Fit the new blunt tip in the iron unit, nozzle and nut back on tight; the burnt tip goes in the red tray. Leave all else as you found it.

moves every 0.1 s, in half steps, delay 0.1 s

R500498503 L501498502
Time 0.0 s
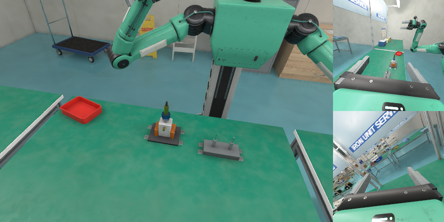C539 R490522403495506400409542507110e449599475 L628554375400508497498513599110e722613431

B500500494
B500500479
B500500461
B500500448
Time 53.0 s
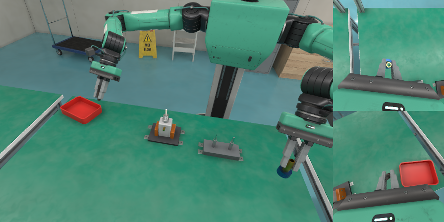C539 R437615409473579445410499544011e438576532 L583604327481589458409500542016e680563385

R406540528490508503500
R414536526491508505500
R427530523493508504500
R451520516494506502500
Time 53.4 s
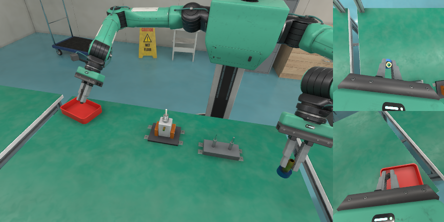C539 R417624415467574442413500549011e438573540 L583604327481589458409500542016e680563385

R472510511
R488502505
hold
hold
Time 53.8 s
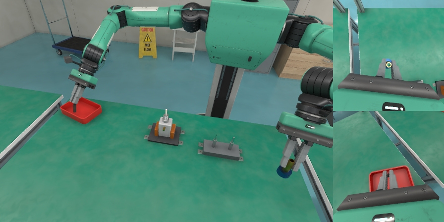C539 R409627417465572441414500552007e439572542 L583604327481589458409500542016e680563385

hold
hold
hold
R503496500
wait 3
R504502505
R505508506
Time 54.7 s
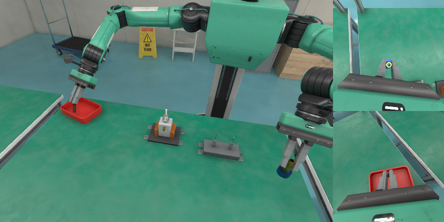C539 R409627417465572441414500552007e439573542 L583604327481589458409500542016e680563385

R508514509
R508516509
R508514509
R507510508
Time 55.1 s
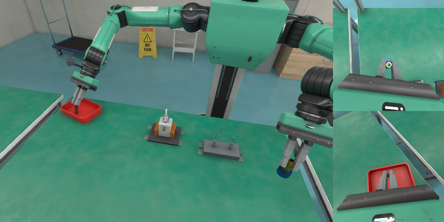C539 R410631419464572441414500552007e439572542 L583604327481589458409500542016e680563385

R505506506
hold
hold
hold
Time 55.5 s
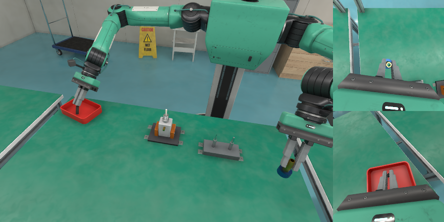C539 R410632419464572440414500552007e439572543 L583604327481589458409500542016e680563385

R501498502500500500500
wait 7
R503496500500500500521
hold
hold
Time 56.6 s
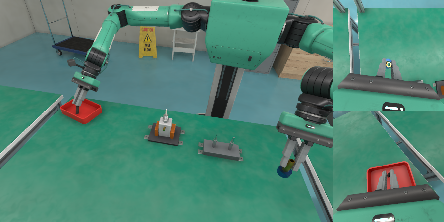C539 R410632419464572440414500552021e439572543 L583604327481589458409500542016e680563385

hold
hold
R504490502
R504480502503498500500
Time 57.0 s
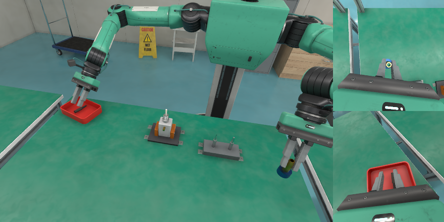C539 R410631419464572440414500552028e439572543 L583604327481589458409500542016e680563385

R506458500503494500500
R513438497503492500503
R538426489504490499500
R564426482507488499500
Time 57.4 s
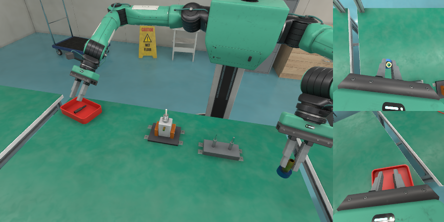C539 R412622419467573441412499548031e439570544 L583604327481589458409500542016e680563385

R581430475507486499500
R591438471506486498505
R599448470506486498500
R600454469507484499500
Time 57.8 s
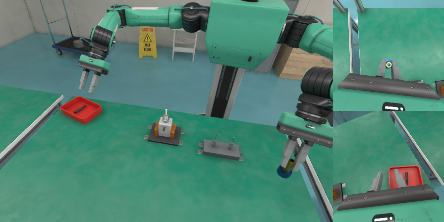C539 R430608413474577441408498539036e438572540 L583604327481589458409500542016e680563385

R604464468507484499500
R609472467504486499500
R609480467504488499500e500524426
R609484467506488500500
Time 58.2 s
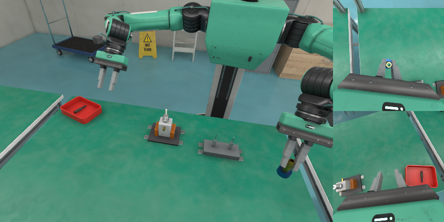C539 R452602406481579442404497529036e437578527 L583605327481589458409500542016e680563385

R609490467506488500500
R609496467506488498500
R609496467506488498500
R610498468504488499500
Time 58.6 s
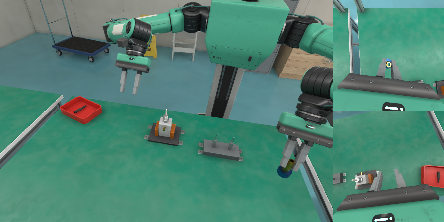C539 R474600399486582444402497520036e439583510 L583604327481589458409500542016e680563385

R612498467506486500500
R610498468507486499500e533514403
R609498467506488498500e538508404
R610500468504488499500
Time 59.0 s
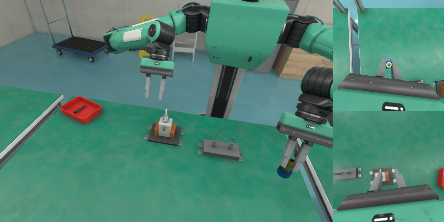C539 R497600391492584447401497510036e445587489 L583604327481589458409500542016e680563385

R610498468504486499500
R609498470506486498500
R609500470507488499500
R607500468506488500500
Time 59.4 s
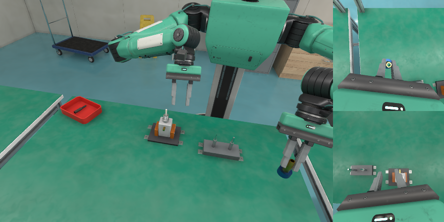C539 R520601384498587450400498501036e455588470 L583605327481589458409500542016e680563385

R607502468504488499500
R609506470504488499500
R607512471504488499500
R604520471504486499500
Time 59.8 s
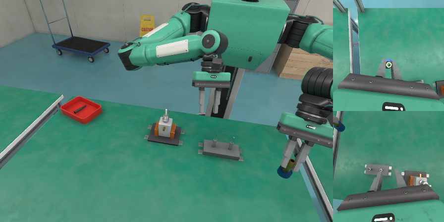C539 R543602377502589454400498492036e469588452 L583605327481589458409500542016e680563385

R597536472506486498500
R587546475506486498500 L500498503
R567554482504488499500
R545556491502492499500
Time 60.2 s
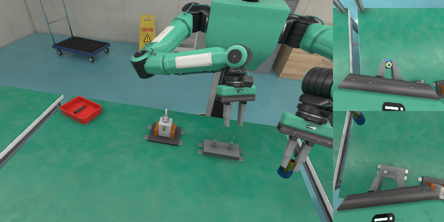C539 R563610371507591458402500482036e484590441 L583605327481589458409500542016e680563385

R521556497
R507554502
R501540502
R500526503
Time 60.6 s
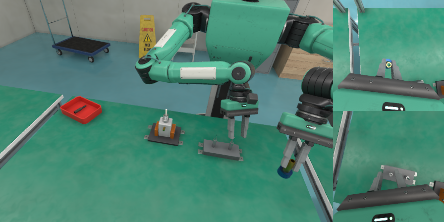C539 R568622370509591459402500480036e488596441 L583605327481589458409500542016e680563385

R498510501
hold
hold
R500498503
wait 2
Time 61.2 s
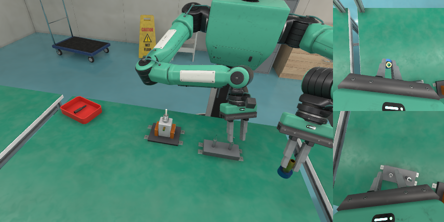C539 R568625369509591459402500480036e488598441 L583605327481589458409500542016e680563385

R495500504
hold
hold
hold
R498508504500500500496
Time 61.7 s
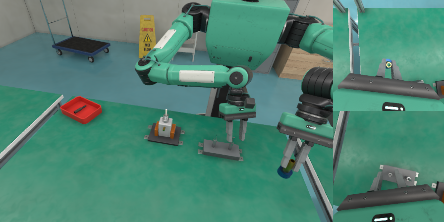C539 R567625370509591459402500480036e487598442 L583605327481589458409500542016e680563385

R494522505500500500490
R492536507
R492544507
R494538505
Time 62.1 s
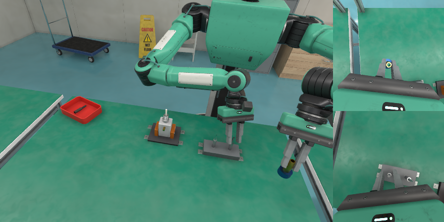C539 R566630370509591459402500480026e486601443 L583605327481589458409500542016e680563385

R498528504
R500512503
hold
hold
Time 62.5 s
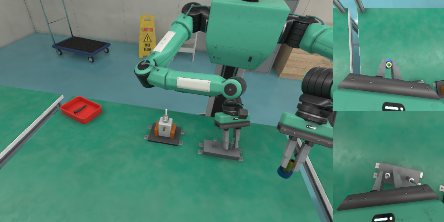C539 R566636371509591459402500480026e486604445 L583605327481589458409500542016e680563385

R500498503500500500474
hold
hold
R498498501
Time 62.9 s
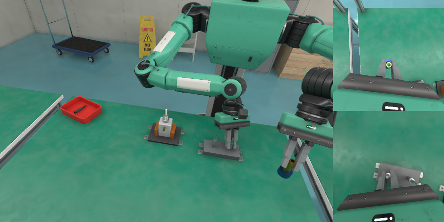C539 R566636371509591459402500480011e486604445 L583605327481589458409500542016e680563385

hold
hold
R498488501
R498476501
R498454501
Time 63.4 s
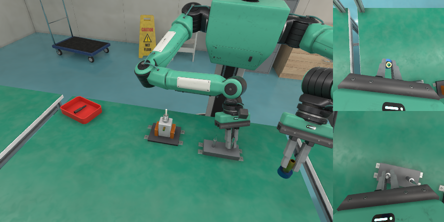C539 R566635371509591459402500480011e486603445 L583605327481589458409500542016e680563385

R497434503
R493414504
R484400509500502500500
R463398516500508500500
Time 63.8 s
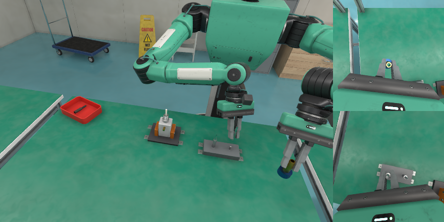C539 R565620371509591459402500480011e485597442 L583605327481589458409500542016e680563385

R442408521500516500500
R421426528500522500500
R408442531500524500500
R399462536500522500500
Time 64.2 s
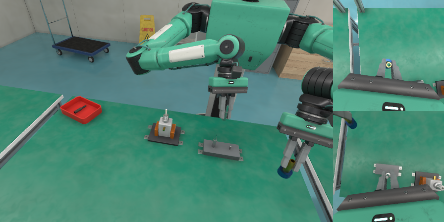C539 R552602375504591458400500492011e478588444 L583605327481589458409500542016e680563385

R395476538501520502500
R392486540501520502500
R391490539500520500500
R395494538500520500500
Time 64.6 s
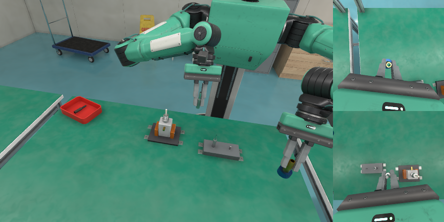C539 R529598383497591458400500507011e465586455 L583605327481589458409500542016e680563385

R402496537500520500500
R418504531501518502500
R439514524501514502500
R464528513
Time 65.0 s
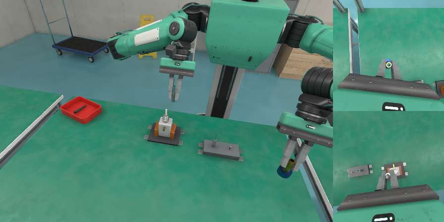C539 R510598390491591459402500521011e454585470 L583604327481589458409500542016e680563385

R482536507
R494534505
R498524504
R501512502
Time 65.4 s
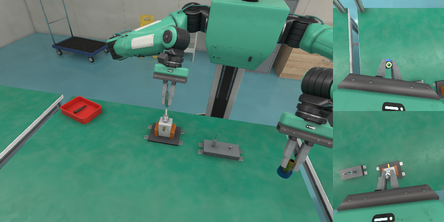C539 R506605391491591459403500522011e451588476 L583605327481589458409500542016e680563385

hold
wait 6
R501500502
R503504503
R503508503
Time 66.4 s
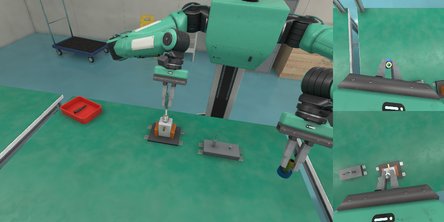C539 R506607391490591459403500522011e451589476 L583605327481589458409500542016e680563385

R501510502
R501510502
R501510502
R501512502
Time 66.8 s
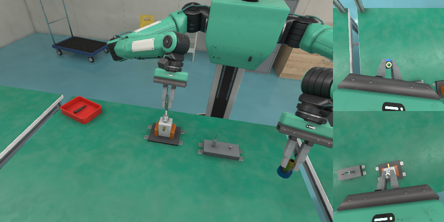C539 R506609391490591459403500523011e451590477 L583605327481589458409500542016e680563385

R503512500
R503508500
R501510502
R501510502
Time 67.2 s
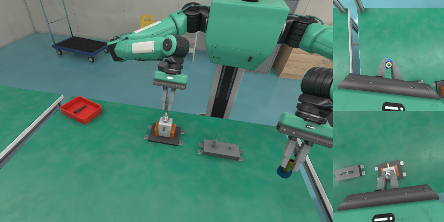C539 R506611391490591459403500523011e451591478 L583605327481589458409500542016e680563385

R501510502
R501510502
R501510502
R501510502
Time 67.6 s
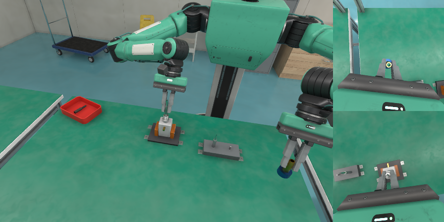C539 R506614391490591459403500523011e451592478 L583605327481589458409500542016e680563385

R501508502
R501504502
hold
hold
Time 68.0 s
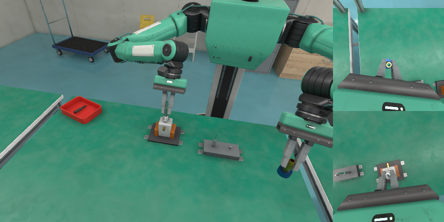C539 R506615391490591459403500523011e451593479 L583605327481589458409500542016e680563385

R501498502500500500500
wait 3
R501498502500500500519
hold
hold
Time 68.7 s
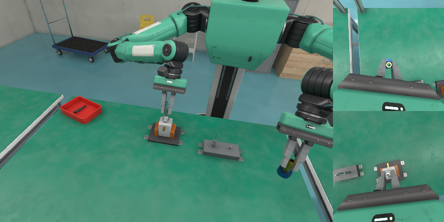C539 R506615391490591459403500523025e451593479 L583605327481589458409500542016e680563385

hold
R501496502 L498498504
R501488502 L494496508
R501474502 L485494516500504500500
R501452502502500499500 L471490528500508500500
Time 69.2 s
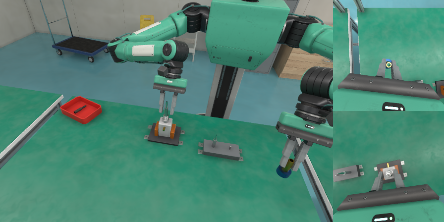C539 R506615391490591459403500523030e451593479 L583605328481589458409500542016e679563385

R500428503 L456486538499510498500
R494410505503500500500 L442482550499512498500
R475414511503504500500e492446491 L429480559500516500500
R440438520502512499500e474442528 L418478568498518501500
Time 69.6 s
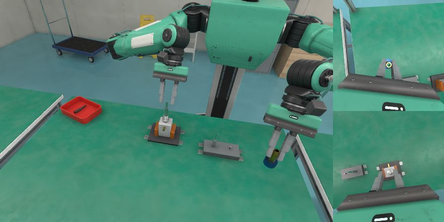C539 R506601392491591460403500522030e451587475 L574602335479589459412501548016e674562384

R411468529500520500500e465462557 L414476572497518500500
R400490534498522501500e467484568 L414474574499518498500
R400500534498522501500 L414476574500520500500
R400502531500522500500 L414476572500520500500
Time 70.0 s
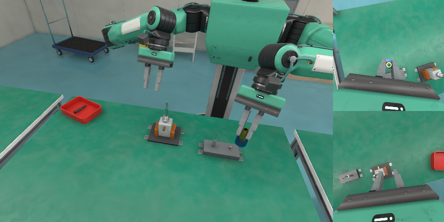C539 R489593397486591462406500534030e445578485 L556598349474589462419502559016e662559383

R401500532500522500500 L415476570500518500500
R401502532498520501500 L417476572498518501500e425482504
R401502532498520501500 L415478573498520501500e423478508
R401500532498522501500 L417478572499520498500e423484511
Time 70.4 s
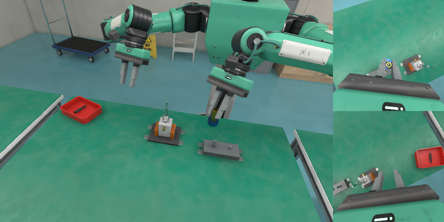C539 R468594403481591464412500548030e440577501 L537593364469589466428502570016e647556383

R401500532498522501500 L417476572499518498500
R401500532500522503500 L417476572498518501500
R407500533500520503500 L421480571498520501500
R419500528498518501500 L427486565498518501500
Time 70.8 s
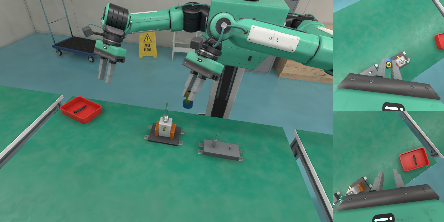C539 R446595410474591467421500562030e437575513 L519589380465588469439503579016e630553386

R437500522498514501500 L441500554500516500500
R459498514498510501500 L459526535497510500500
R478496508 L479544518497504500500
R493496504501502502500 L495546510497500500500
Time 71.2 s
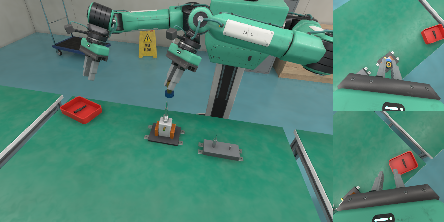C539 R431595415471591469428500570030e437574519 L505590391462588473448504585016e617553390

L501540504
L503534503499500498500
L503530503499500498500e496512501
L501524504e494504502
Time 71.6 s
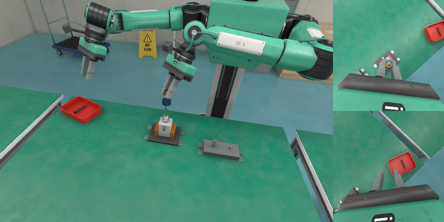C539 R430595415470591470429500570030e437574519 L504599392463588471448506585016e616558390

Re499500498 L501514502497500500500e493506501
L503506500e496508501
Le496504501
hold
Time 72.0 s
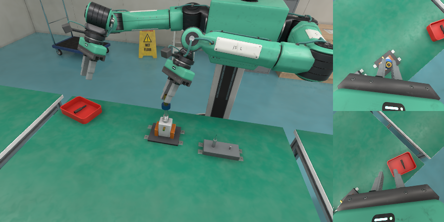C539 R430595415470591470429500570030e437573520 L504603392463588470448507585016e616559390

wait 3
L504496502
R504498502
hold
hold
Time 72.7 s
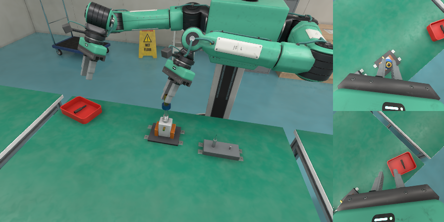C539 R430595415470591470429500570030e437573520 L504603392463588470448507585016e616559390

R503496500
L503500500
L503504500
L504508502
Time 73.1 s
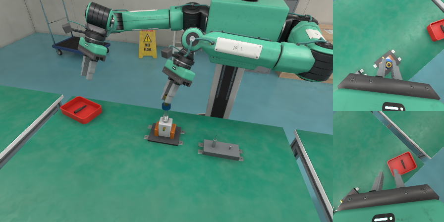C539 R430595415470591470429500570030e437573519 L504603392463588470448507585016e616559390

L504508502
L504504499
L506500498
L506498498
